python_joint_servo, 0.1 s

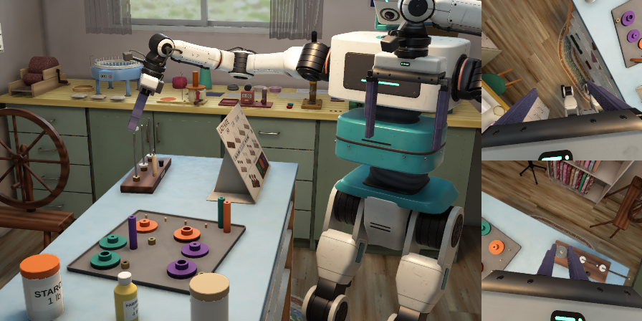R joints 123 108 -106 92 -109 86 27, 332 -709 967, 27 -26 -93, -70 -71 -1, 28. L joints 122 39 -96 102 -62 98 -116, 410 161 1101, 0 0 -100, 0 -100 0, 128. Torso joints 348. Base. Camera 1489 536 1419, -77 -55 -32, -59 81 1
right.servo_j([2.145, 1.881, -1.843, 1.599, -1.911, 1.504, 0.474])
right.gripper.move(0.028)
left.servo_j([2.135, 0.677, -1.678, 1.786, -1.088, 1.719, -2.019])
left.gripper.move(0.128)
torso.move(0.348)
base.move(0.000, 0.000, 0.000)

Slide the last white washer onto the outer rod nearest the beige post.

right.servo_j([2.139, 1.894, -1.830, 1.589, -1.917, 1.506, 0.467])
right.gripper.move(0.000)
